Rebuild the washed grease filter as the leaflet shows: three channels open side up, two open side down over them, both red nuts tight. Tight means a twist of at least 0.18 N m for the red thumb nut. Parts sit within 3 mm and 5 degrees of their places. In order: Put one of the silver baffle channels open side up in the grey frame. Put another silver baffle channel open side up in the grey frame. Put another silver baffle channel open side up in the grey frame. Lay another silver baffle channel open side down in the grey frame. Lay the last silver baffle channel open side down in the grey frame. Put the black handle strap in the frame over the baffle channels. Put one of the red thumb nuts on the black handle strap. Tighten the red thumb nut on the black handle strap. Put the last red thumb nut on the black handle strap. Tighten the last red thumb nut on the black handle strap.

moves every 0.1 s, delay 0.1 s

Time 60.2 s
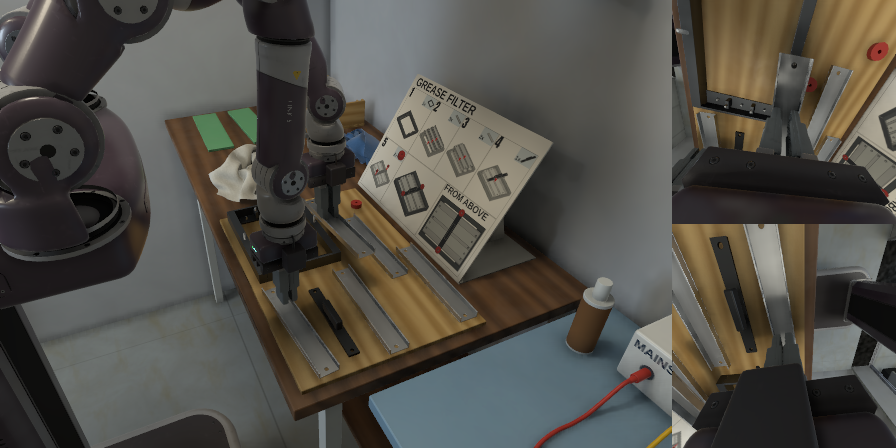C535 R479642401499600499413498451005e478514400 L493632452500600499588500548013e456517448

L460505541500505501500e491493530
L468517533501505501500e498508526
L480525521501503501500e503516517
L491522509e505517508
L497514502e504512503
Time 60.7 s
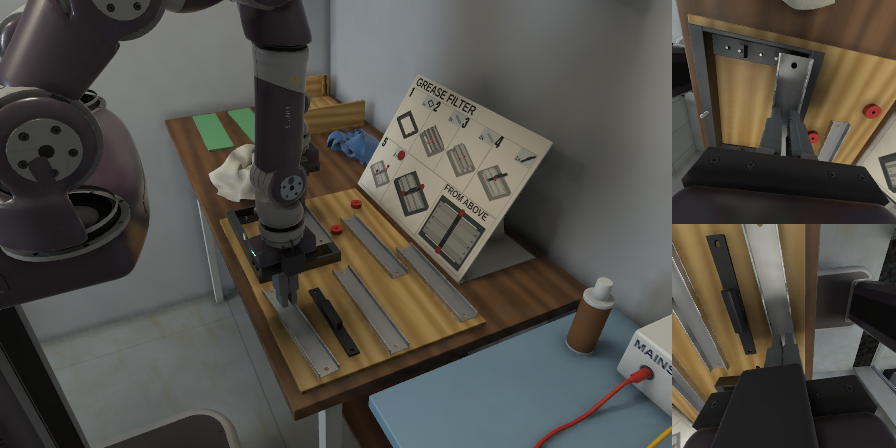C535 R479643401500600500413499451005e477516399 L478641469499600499591501542013e453518463

Le502505501
hold
L499499499
hold
hold
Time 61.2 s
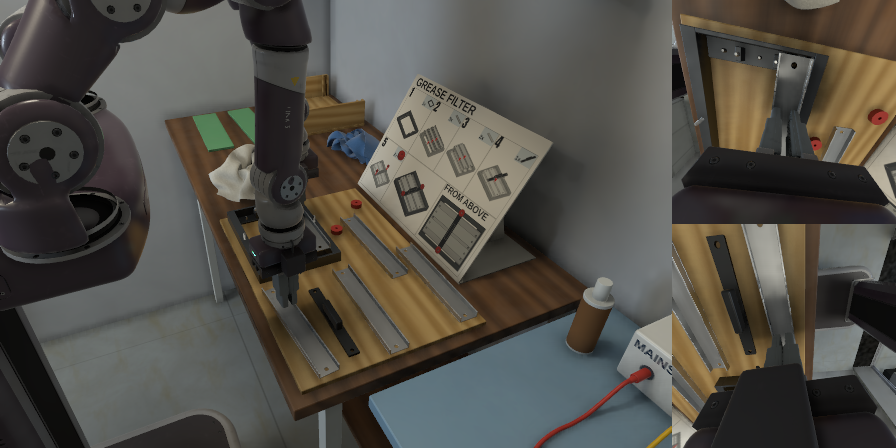C535 R479643401500600500413499451005e477516399 L477642469499600500591501542013e454519463

hold
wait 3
R500507500 L499505500500501500500
R501514499 L499510499
R501517499500501500500 L500512499500501499500
R500514500 L500511500
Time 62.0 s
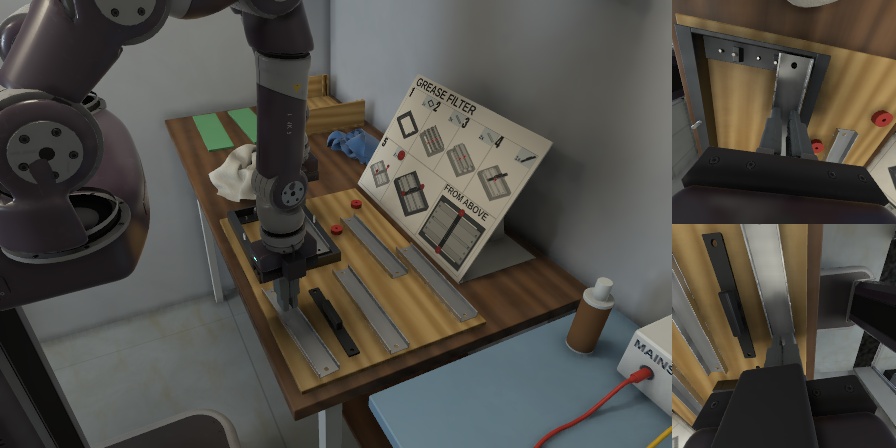C535 R479646401500600500413499451005e478519400 L477645469499600500591501541013e455521463

R499508500 L499510500
L498508499500500500500
L499504499
hold
hold
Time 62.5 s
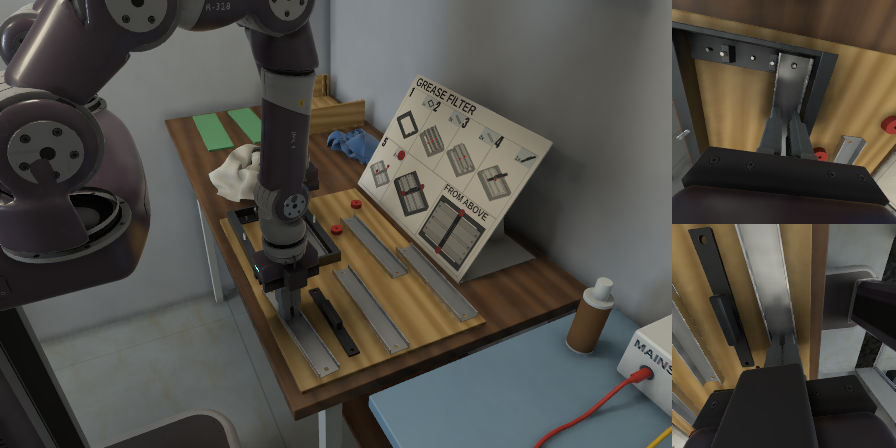C535 R479650401500600499413499451005e479523401 L478649469499600500591501541013e456526463

hold
hold
R499499500500500500510 L499500500500500500494
hold
hold
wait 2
